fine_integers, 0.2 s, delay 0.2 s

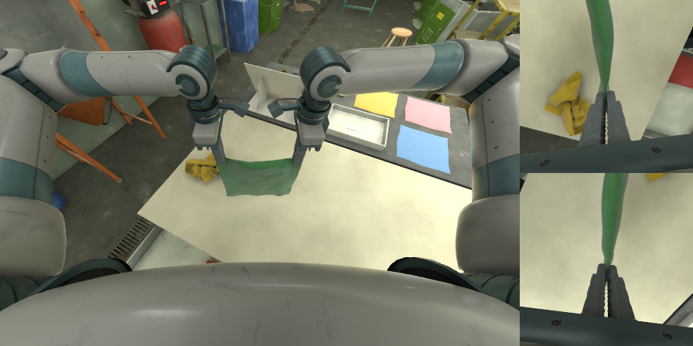R 443 -115 1130, 0 0 -100, 100 0 0, 5. L 445 119 1131, 0 0 -100, -100 0 0, 5. Base. Head 0 58. Camera 125 0 1562, 53 0 -85, 0 -100 0
44283,-11458,113011,-22181,-22240,-14,528,44530,11941,113086,-22181,22218,31,461,0,0,0,-16,10113

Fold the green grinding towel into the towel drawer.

44279,-11522,113003,-22158,-22265,-12,451,44546,11893,113094,-22221,22181,29,0,-894,-220,624,-21,10108
